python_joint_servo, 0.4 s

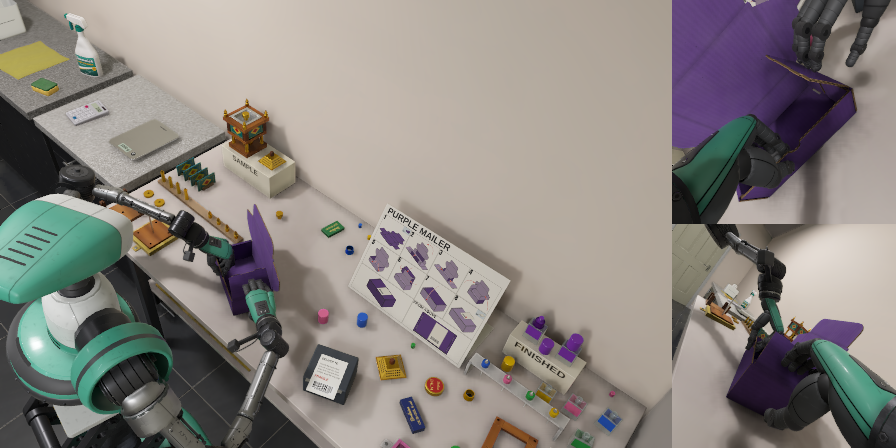R joints 16 40 -28 111 102 -42 -62, 434 -27 928, 21 63 -75, 23 72 66, 64, tips 15 7 124, 21 86 124, 4 86 125, -13 88 122, -28 90 109. L joints 72 64 -84 125 54 -57 41, 430 140 903, -6 2 -100, -88 47 6, 0, tips 15 -40 124, 21 -53 126, 4 -50 123, -12 -47 121, -27 -49 109. Torso joints 281. Base. Camera -49 -924 2267, 47 53 -71, 79 -62 5
right.servo_j([0.277, 0.699, -0.485, 1.939, 1.784, -0.736, -1.090])
right.gripper.move(0.064)
right.move_thumb(0.015, 0.007, 0.124)
right.move_index(0.021, 0.086, 0.124)
right.move_middle(0.004, 0.086, 0.125)
right.move_ring(-0.013, 0.088, 0.122)
right.move_little(-0.028, 0.090, 0.109)
left.servo_j([1.261, 1.122, -1.459, 2.186, 0.936, -0.989, 0.708])
left.gripper.move(0.000)
left.move_thumb(0.015, -0.040, 0.124)
left.move_index(0.021, -0.053, 0.126)
left.move_middle(0.004, -0.050, 0.123)
left.move_ring(-0.012, -0.047, 0.121)
left.move_little(-0.027, -0.049, 0.109)
torso.move(0.281)
base.move(0.000, 0.000, 0.000)

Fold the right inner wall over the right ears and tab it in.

right.servo_j([0.295, 0.656, -0.498, 1.913, 1.791, -0.738, -1.112])
right.gripper.move(0.047)
right.move_thumb(0.015, 0.020, 0.124)
right.move_index(0.021, 0.076, 0.125)
right.move_middle(0.004, 0.082, 0.125)
right.move_ring(-0.012, 0.080, 0.122)
right.move_little(-0.028, 0.082, 0.110)
left.servo_j([1.254, 1.115, -1.468, 2.174, 0.936, -0.983, 0.701])
left.move_thumb(0.018, -0.073, 0.107)
left.move_index(0.018, -0.027, 0.113)
left.move_middle(0.005, -0.047, 0.122)
left.move_ring(-0.012, -0.045, 0.120)
